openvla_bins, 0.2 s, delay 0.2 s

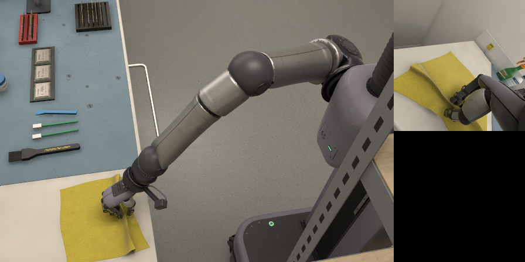R -195 208 1082, -5 65 76, -96 17 -21, 13, tips 13 13 104, 17 36 103, 4 42 105, -10 39 103. Camera 1783, 5 -61 -79

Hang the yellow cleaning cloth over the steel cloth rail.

128 109 108 123 117 136 0 129 137 126 127 126 127 128 126 128 128 128 128
